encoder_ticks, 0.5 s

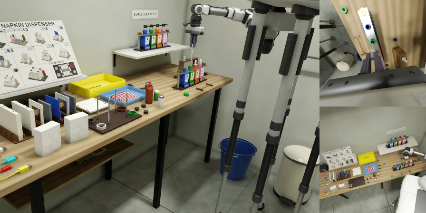R joints 27 107 -80 111 109 -93 148, 616 232 273, 0 0 -100, 87 48 0, 10. Torso joints 656. Base. Camera -1062 1085 581, 86 -34 -38, -33 -94 8
2353,3264,1138,3316,3290,991,3728,10,656,0,0,2048

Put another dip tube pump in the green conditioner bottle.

2349,3198,1043,3352,3199,1065,3743,0,656,0,0,2048
